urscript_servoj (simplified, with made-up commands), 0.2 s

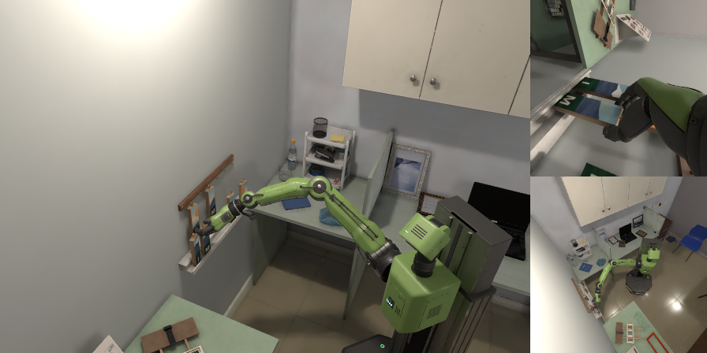R joints -31 125 67 15 58, 631 -608 906, 55 -64 -53, 74 67 -4, 54, tips 25 21 124, 20 90 126, 4 89 125, -10 38 59. Torso joints 395. Base. Camera 906 682 2050, -32 -76 -57, -92 38 1
servoj([-0.5475, 2.1866, 1.1719, 0.2659, 1.0037])
rq_move(112)
set_thumb([0.025, 0.021, 0.124])
set_index([0.020, 0.090, 0.126])
set_middle([0.004, 0.089, 0.125])
set_ring([-0.010, 0.038, 0.059])
set_torso([0.395])
set_base([0.000, 0.000, 0.0000])

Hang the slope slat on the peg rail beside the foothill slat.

servoj([-0.5487, 2.1844, 1.1815, 0.2414, 0.9893])
rq_move(111)
set_thumb([0.025, 0.020, 0.124])
set_base([0.000, 0.000, 0.0002])
